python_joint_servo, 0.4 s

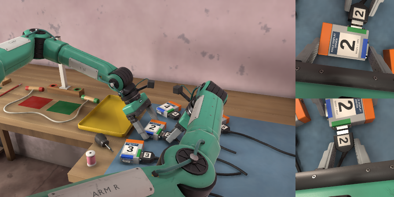R joints 78 -8 -79 42 -75 86 -85, 641 174 24, -37 40 -84, 73 68 0, 39. L joints 89 64 -103 113 -99 43 5, 593 251 18, 39 -42 -82, -73 -68 0, 96. Torso joints 527. Camera 270 -464 544, 35 81 -46, 92 -40 0
right.servo_j([1.363, -0.132, -1.371, 0.742, -1.302, 1.505, -1.485])
right.gripper.move(0.039)
left.servo_j([1.545, 1.113, -1.794, 1.977, -1.731, 0.748, 0.084])
left.gripper.move(0.096)
torso.move(0.527)

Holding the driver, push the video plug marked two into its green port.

right.servo_j([1.363, -0.135, -1.371, 0.739, -1.301, 1.505, -1.483])
right.gripper.move(0.028)
left.servo_j([1.541, 1.110, -1.796, 1.972, -1.731, 0.745, 0.082])
left.gripper.move(0.085)
